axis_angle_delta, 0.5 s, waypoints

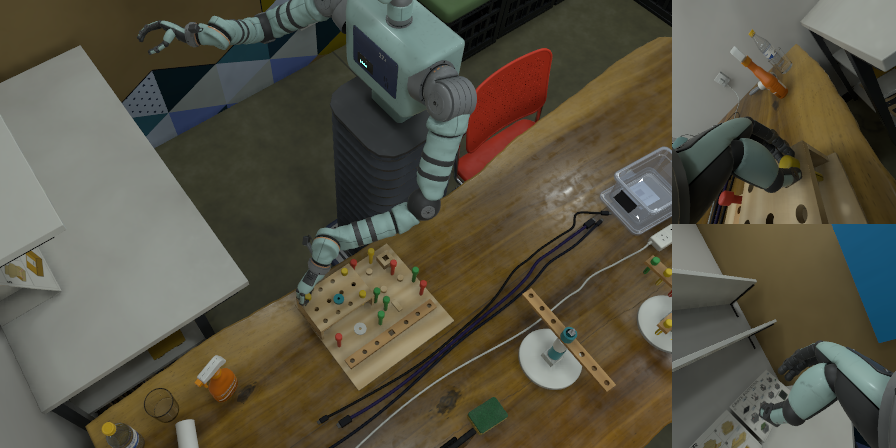R 525 -429 579, 97 -4 -23, -1 -99 15, 42, tips 13 12 104, 18 67 105, 3 67 105. L 510 254 96, 2 3 -100, -95 -32 -3, 14, tips 13 -27 104, 18 -53 105, 3 -54 105. Base. Camera 849 931 1809, -28 -41 -87, -80 60 -3

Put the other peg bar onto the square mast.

right position: 0.0 0.0 0.0; rotation: -0.98 -0.19 -0.01 0.1; gripper: 4.2; index: 0.0 0.0 0.0; middle: 0.0 0.0 0.0
left position: 0.0 0.1 -0.1; rotation: -0.04 0.95 0.31 0.1; gripper: 2.1; thumb: 0.0 0.4 0.0; index: 0.0 -0.4 0.0; middle: 0.0 -0.3 0.0
base: 0.0 0.0 0.0
